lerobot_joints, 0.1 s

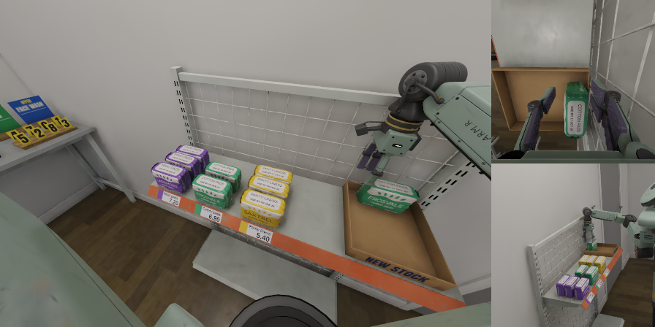R joints 60 108 -72 92 -71 107 -60, 714 -95 126, 0 1 -100, 99 13 0, 61. Torso joints 618. Base. Camera 229 42 457, 66 38 -65, 50 -87 0
{"j1.pos": 60.3, "j2.pos": 107.6, "j3.pos": -71.5, "j4.pos": 92.1, "j5.pos": -70.5, "j6.pos": 106.8, "j7.pos": -59.9, "grip.pos": 51, "t1.pos": 618.1, "forward.pos": 0.0, "left.pos": 0.0, "turn_left.pos": 0.0}

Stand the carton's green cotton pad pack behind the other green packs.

{"j1.pos": 63.3, "j2.pos": 107.6, "j3.pos": -72.9, "j4.pos": 87.4, "j5.pos": -72.3, "j6.pos": 107.2, "j7.pos": -68.1, "grip.pos": 51, "t1.pos": 618.4, "forward.pos": 0.0, "left.pos": 0.0, "turn_left.pos": 0.0}
